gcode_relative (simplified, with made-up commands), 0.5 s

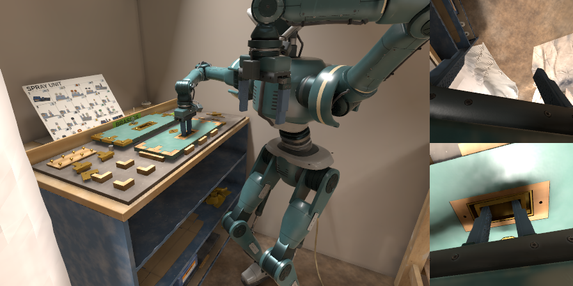R 286 -338 50, 0 0 -100, 86 50 0, 34. L 385 238 301, 0 0 -100, 0 100 0, 110. Base. Camera 779 650 461, -51 -77 -39, -84 55 -1

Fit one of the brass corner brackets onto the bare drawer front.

T1 G91 G1 X-5.7 Y-14.4 Z25.0 A0.0 B0.0 C-2.9 S33.9
